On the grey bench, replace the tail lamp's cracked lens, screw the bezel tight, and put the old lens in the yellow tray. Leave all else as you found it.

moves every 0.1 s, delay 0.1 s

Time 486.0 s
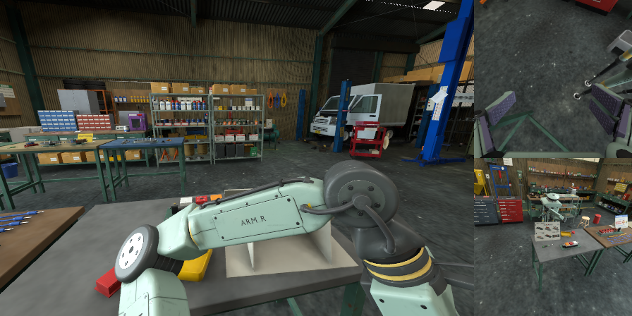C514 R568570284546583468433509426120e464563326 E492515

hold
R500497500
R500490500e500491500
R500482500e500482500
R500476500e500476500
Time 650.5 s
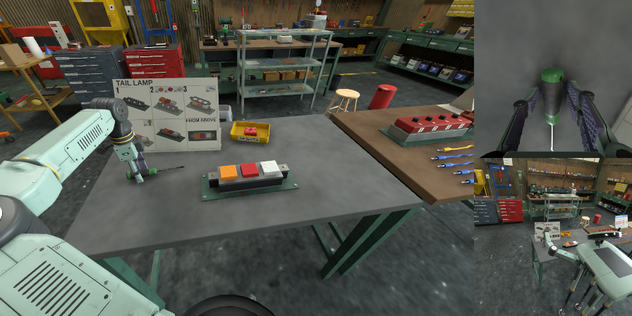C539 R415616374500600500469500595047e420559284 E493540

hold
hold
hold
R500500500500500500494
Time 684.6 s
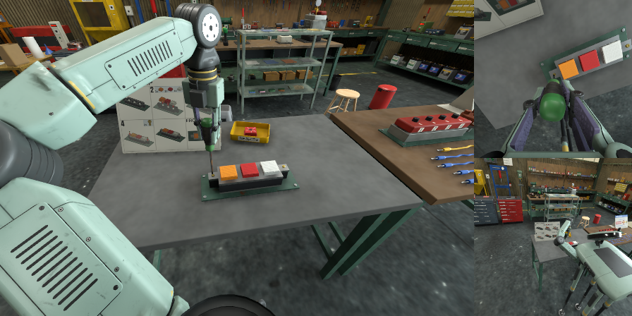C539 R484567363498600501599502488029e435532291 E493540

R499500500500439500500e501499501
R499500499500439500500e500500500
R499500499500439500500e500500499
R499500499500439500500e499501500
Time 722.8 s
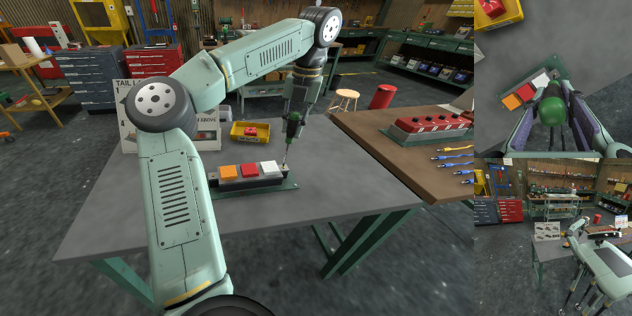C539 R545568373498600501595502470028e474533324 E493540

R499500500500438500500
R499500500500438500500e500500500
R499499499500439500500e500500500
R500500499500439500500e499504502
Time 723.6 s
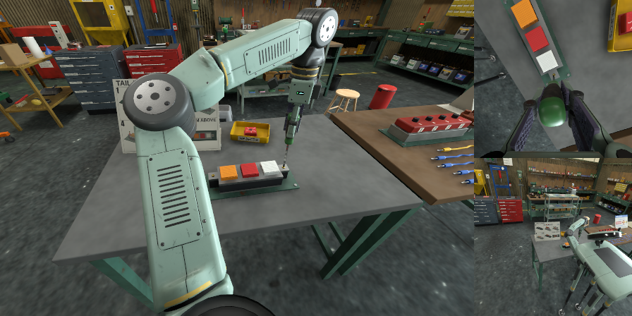C539 R545569372499600498523502597028e474532323 E493540

R500506501499544501500e500516509
R501505501499556501500e501517510
R500505501499555501500e501516509
R500505501499536500500
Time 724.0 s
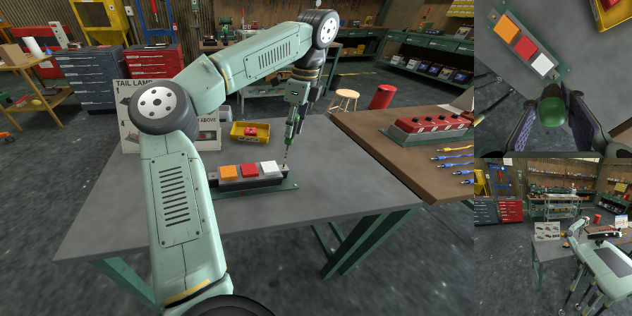C539 R545569373498600499567502574028e474536326 E493540

R499505501499515500500
hold
hold
R500505500499517501500
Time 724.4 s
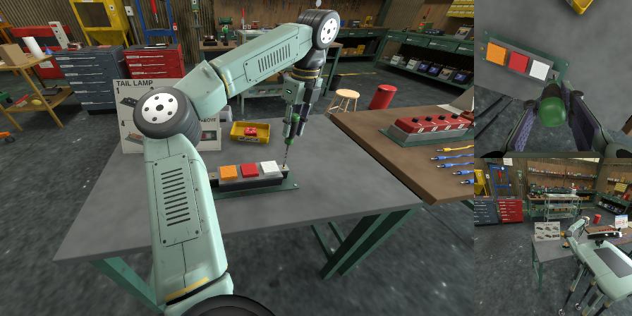C539 R545569373498600500587502550028e474538327 E493540

R501505501499533501500
R501505501499541501500
R500505501499542501500
R500505500500543500500
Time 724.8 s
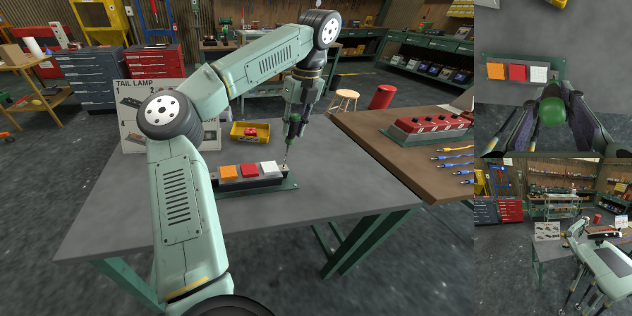C539 R545569373498600500599502516028e475540328 E493540

R500505500500540500500
R500505501500527501500
hold
hold
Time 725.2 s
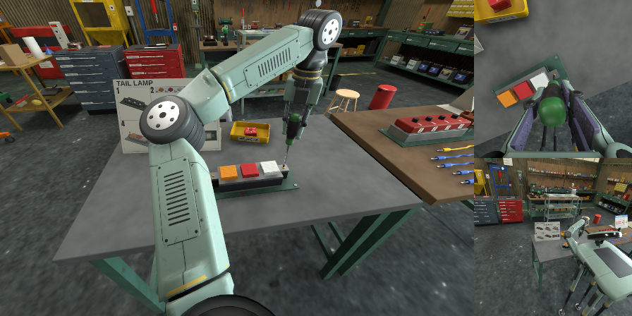C539 R545569373498600502594502467028e475543329 E493540

R499505501500503500500
hold
hold
R500505501500514501500e498495497
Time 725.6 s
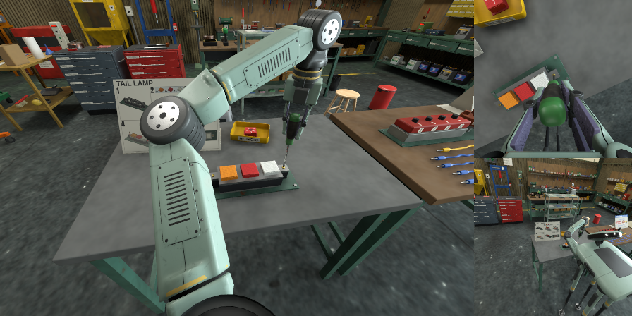C539 R545569373498600502594502465028e475543330 E493540

R500505501500527501500e498496497
R500505500500533500500
R500505500500532501500
R500505501499522501500
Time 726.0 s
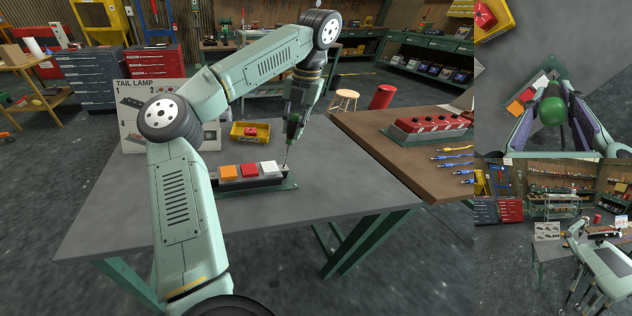C539 R545569373499600502581502441028e474542329 E493540

hold
hold
hold
R500501500500503501506
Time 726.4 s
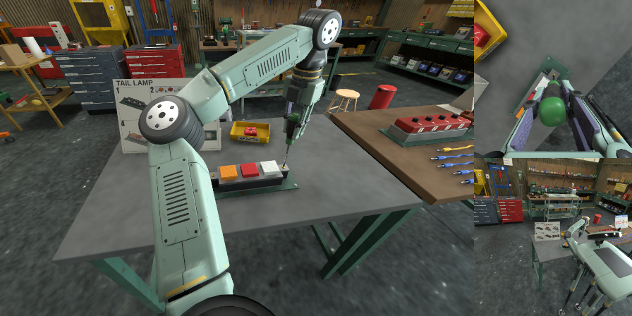C539 R546569373499600502570502429028e474543329 E493540

R500498500500499501500
R499497500500479500500
R499497500501455500500
R499498500501442500500
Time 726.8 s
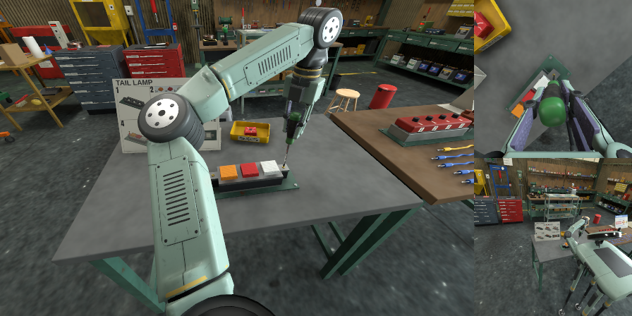C539 R545568373499600502583502444028e475541329 E493540

R499500500500442500500
R499503500500463500500
R500505500501485500500
R500504500505498500500
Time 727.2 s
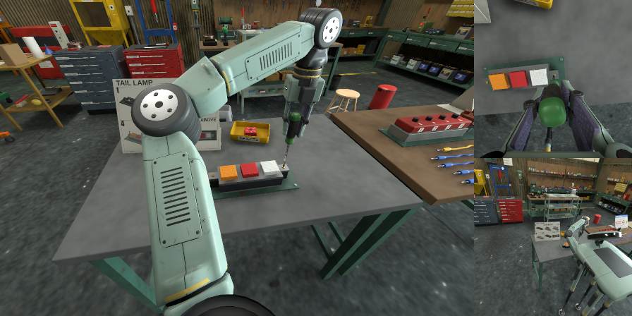C539 R545569373498600501600502506028e474536326 E493540

R500504500510500501500
R499505500518501502500
R499505500524501502500e478500490
R499506499526501502500e478507494
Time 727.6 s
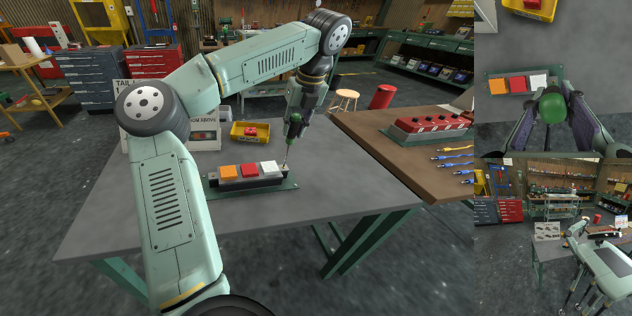C539 R545569372497598520600502506028e470534323 E493540

R500506500527502502500e481512498
R500507500527502502500e484513499
R500507500527501502500e486509497
R499508501526501502500e490512500
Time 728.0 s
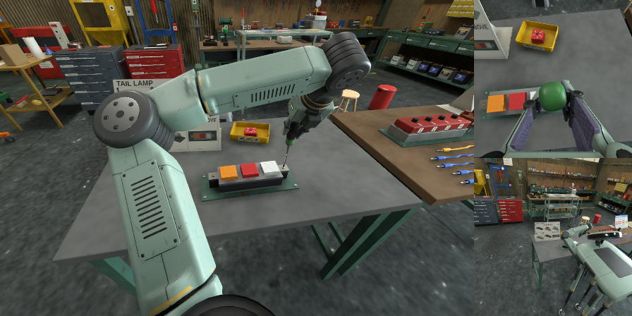C539 R545569372495583556600502506028e462537321 E493540

R500509501526501503500e493512502
R500509501526501502500e495506500
R500509501526501502500e498498498
R499509501526501503500
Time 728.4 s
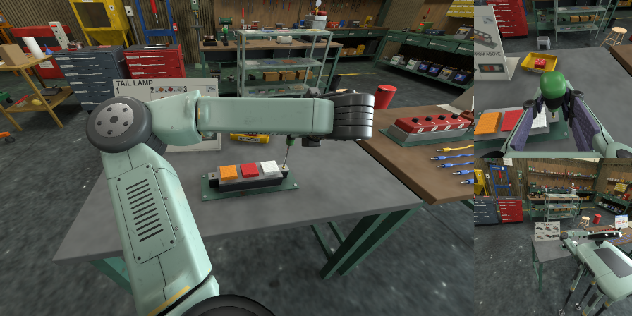C539 R545569371494554584600502506028e459540321 E493540

R499510500525501503500
R500510501524501503500
R499510501522501503500
R500507501517501502500
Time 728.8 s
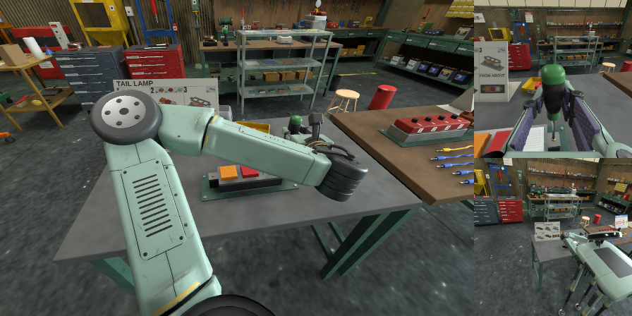C539 R545570372494518598600502506028e461537321 E493540

R500504500509500501500
R500499501503499501500
R500494501
R500491501
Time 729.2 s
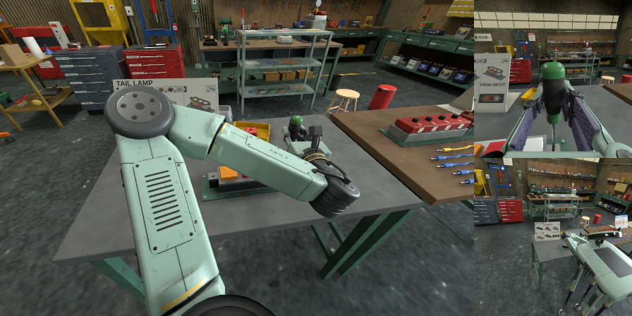C539 R545570371493506600600502507028e465536322 E493540

R500491499e495502499
R500495499e496505501
hold
hold
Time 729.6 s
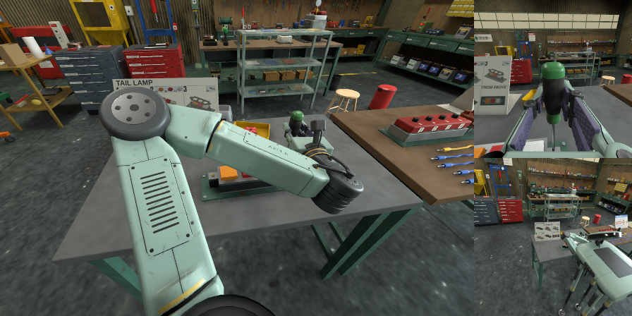C539 R545567371493505600600502507028e464536321 E493540

R500500500
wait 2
R500497500
R499492500
R494487500499499498500
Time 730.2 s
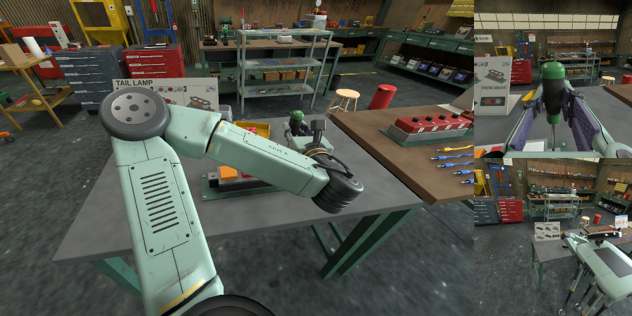C539 R545566371493505600600502507028e464536321 E493540

R487485500498496496500
R472488500495491491500
R458494500492486487500
R447500501489483483500e469518488
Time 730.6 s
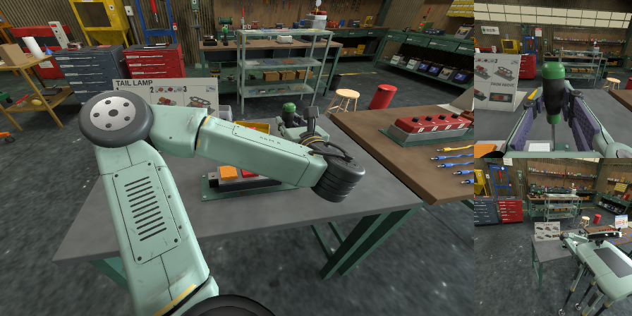C539 R537561371486512598599494515028e459537318 E493540

R441504501488481481500e467521486
R438508501488479481500e466512479
R438510500488479481500e468505473
R439512500487480481500e469500467
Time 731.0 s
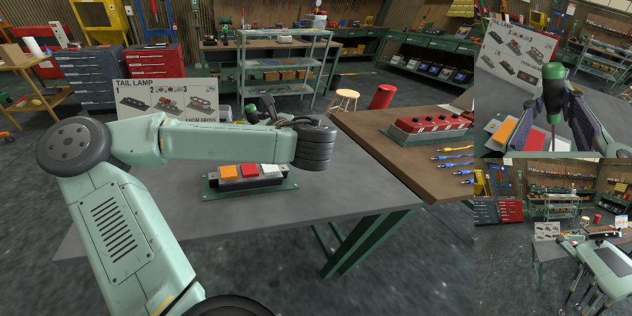C539 R512563372466535587586474544028e445544312 E493540

R441514500487480480500e471498464
R440516500488480480500e473501464
R441517500488480481500e474510469
R442518501488481481500e478507469
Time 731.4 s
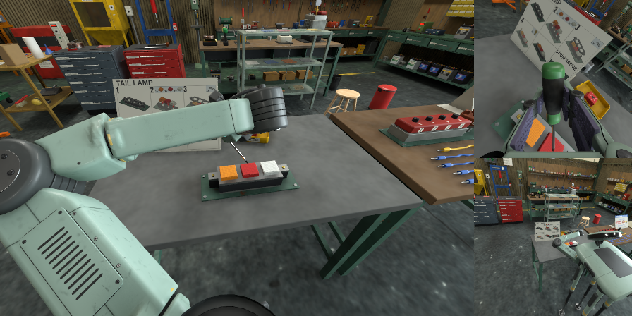C539 R487569372458560568561463570028e432544297 E493540

R442520501488481481500e481509472
R443521500488482482500e484511476
R444525500488482482500e487508477
R447527501489482483500e489510482
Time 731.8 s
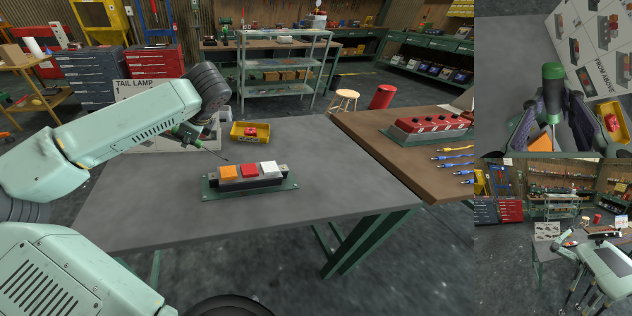C539 R463578372462582543528466589028e424549286 E493540

R448529501490483484500
R449533501490484484500e492518493
R450534501490484484500e495509494
R450532501490483484500
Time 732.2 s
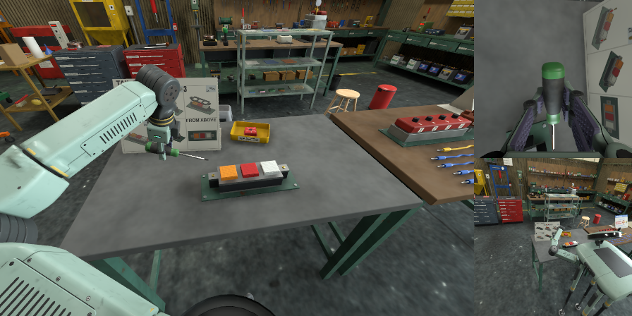C539 R441591373476595521498478597028e419555280 E493540

R452531502491484485500
R456532502491486487500
R463530501493488489500
R474527500495492492500
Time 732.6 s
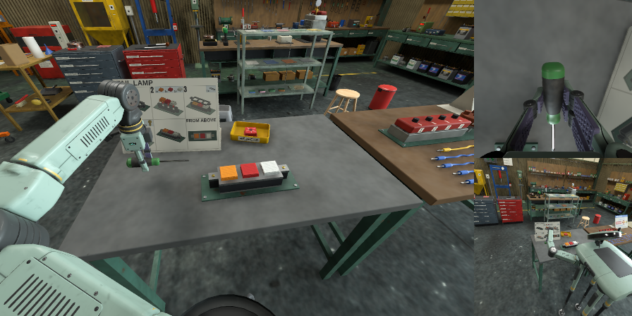C539 R422605373494600504473495596028e419561282 E493540

R485524500497495496500
R495520501
R499515501
R500509500
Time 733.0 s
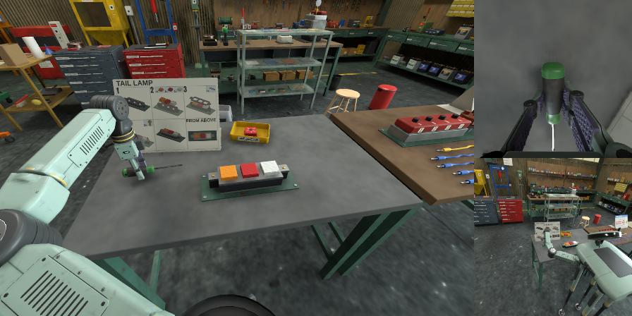C539 R416615373500600500467500594028e418567284 E493540

R500505500
hold
hold
hold
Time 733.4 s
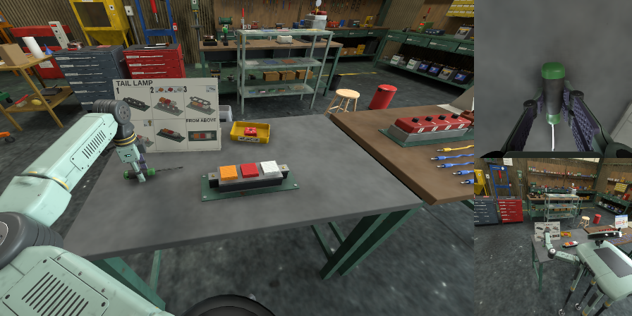C539 R416617373500600500467500594028e418568284 E493540

R500499500500500500540
R500500500500500500540
R500500500500500500540
R500500500500500500540
R500500500500500500540
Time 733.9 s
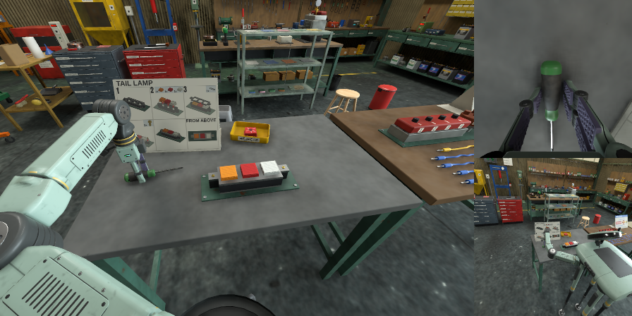C539 R416617373499600500467500594042e418568284 E493540

R500500500500500500540
R500500500500500500540
R500500500500500500540
R500500500500500500540
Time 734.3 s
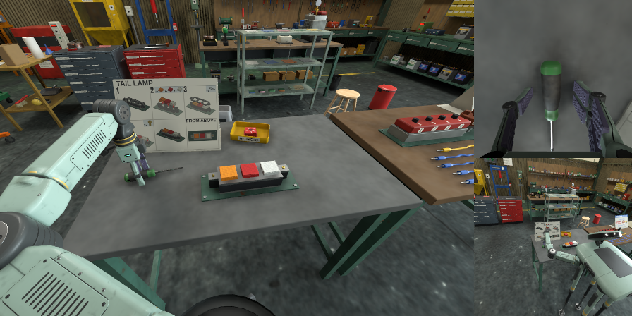C539 R416617373499600500467500594077e418568284 E493540

R500500500500500500535
hold
hold
hold
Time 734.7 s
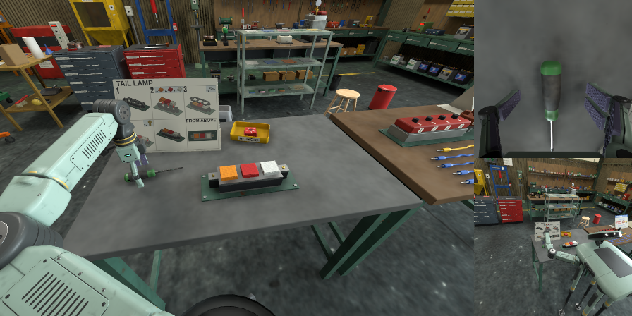C539 R416617373499600500467500594112e418568284 E493540

hold
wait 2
R500499500
R500496500
R500490500
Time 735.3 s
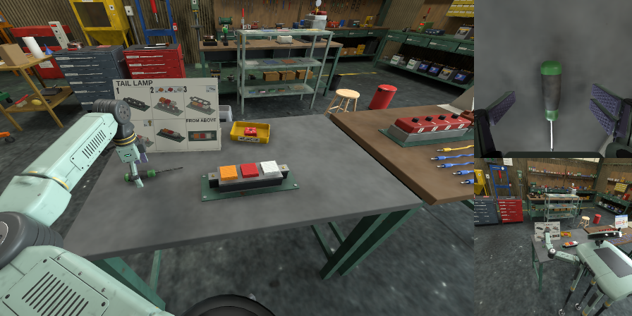C539 R416617373499600500467500594120e418568284 E493540

R501482500
R501475500500501500500
R501471498501505503500
R501472497502509507500
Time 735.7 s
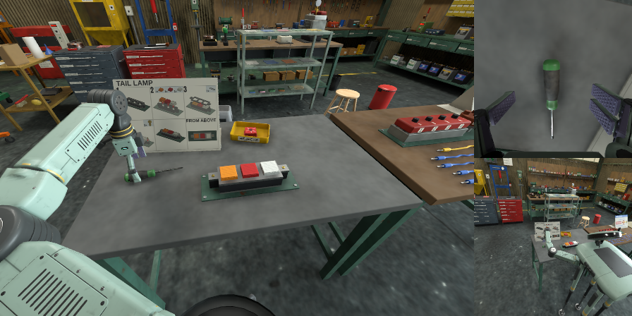C539 R416609373499600500468499595120e419565284 E493540

R502471495504515512500
R504472493505521515500
R504474492505524517500
R505475492505525518500
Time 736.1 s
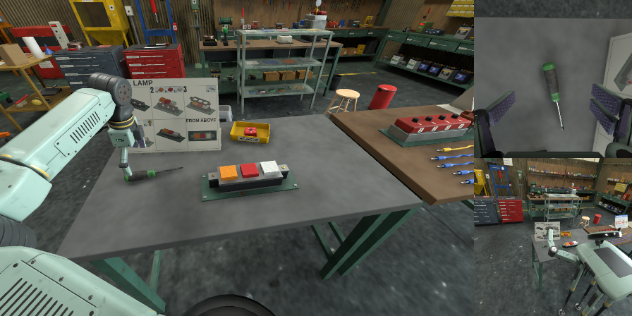C539 R418597371482598509493490599120e418557279 E493540

R505474492506525518500
R505474492506525518500e497489472
R505474493506525518500e497492472
R506474493505526519500e497494469
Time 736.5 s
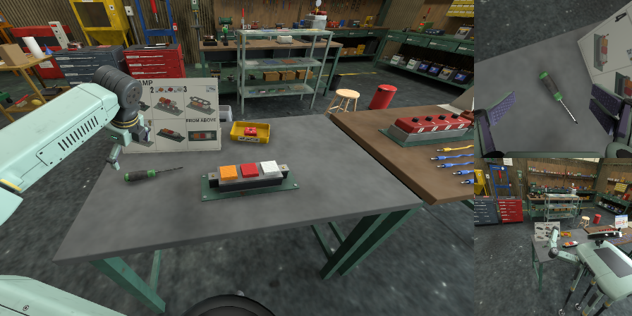C539 R420584367462587530537485592120e417550265 E493540

R506473492506525519500
R506474492506525518500
R505475493505524517500
R505478494505522516500
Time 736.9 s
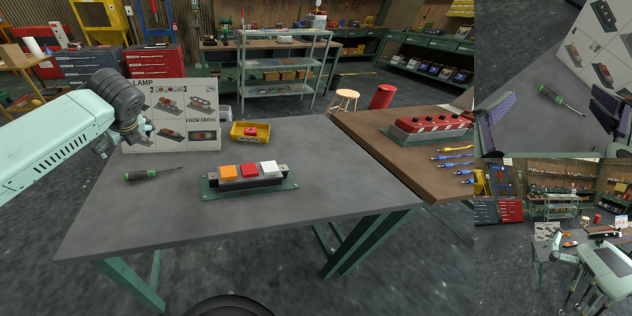C539 R422575364455574550567491574120e416549254 E493540

R504483495504516512500
R502488497503511508500
R501494499501506504500
hold
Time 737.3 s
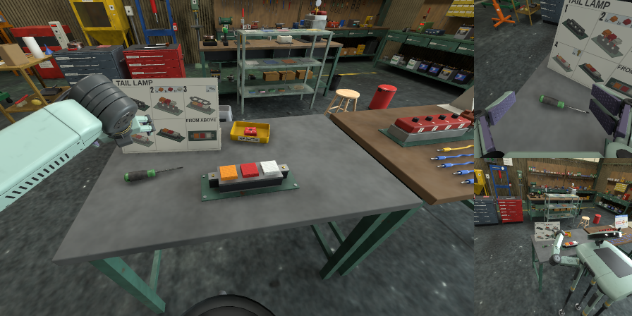C539 R424568363456564563582500557120e416550244 E493540

hold
hold
hold
hold
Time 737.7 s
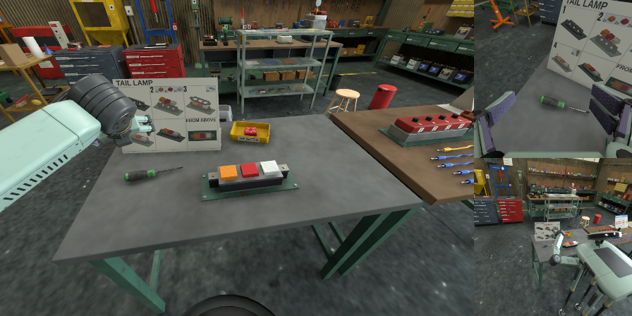C539 R424568363456564563582500557120e416550244 E493540

hold
hold
hold
hold
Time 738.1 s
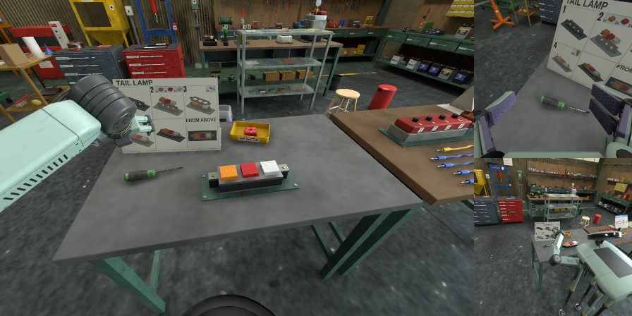C539 R424568363456564563582500557120e416550244 E493540

done
